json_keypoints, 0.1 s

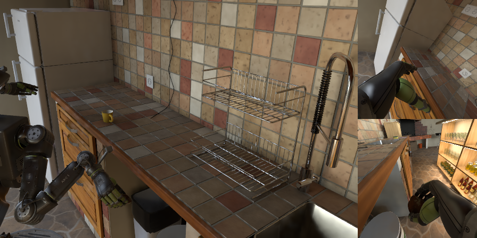R -81 -634 803, 21 -62 -76, -92 -39 6, 47, tips 14 13 124, 21 75 125, 4 74 126, -12 68 122, -27 71 109. L 432 35 1062, 44 -81 -39, -87 -49 4, 96, tips 15 12 123, 21 -106 124, 4 -106 125, -13 -107 122, -28 -104 102. Camera -1077 -995 1578, 92 13 -38, 15 -99 2
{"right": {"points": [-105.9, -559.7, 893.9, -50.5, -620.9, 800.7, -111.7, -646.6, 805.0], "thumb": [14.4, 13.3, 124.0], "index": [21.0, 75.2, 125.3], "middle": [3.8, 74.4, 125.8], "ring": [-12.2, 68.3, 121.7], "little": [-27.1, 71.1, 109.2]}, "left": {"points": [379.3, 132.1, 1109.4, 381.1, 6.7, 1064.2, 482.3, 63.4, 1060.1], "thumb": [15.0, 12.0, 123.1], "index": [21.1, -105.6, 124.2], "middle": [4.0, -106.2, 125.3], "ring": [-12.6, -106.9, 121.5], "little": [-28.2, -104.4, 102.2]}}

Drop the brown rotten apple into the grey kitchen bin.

{"right": {"points": [-105.8, -559.9, 873.7, -57.3, -624.0, 780.9, -104.8, -644.0, 784.2], "thumb": [15.0, 25.2, 122.5], "index": [21.2, 69.0, 124.3], "middle": [4.3, 68.9, 124.5], "ring": [-12.2, 68.3, 121.8], "little": [-27.0, 71.0, 109.2]}, "left": {"points": [379.8, 131.8, 1089.1, 381.6, 6.5, 1043.9, 482.7, 63.1, 1039.7]}}
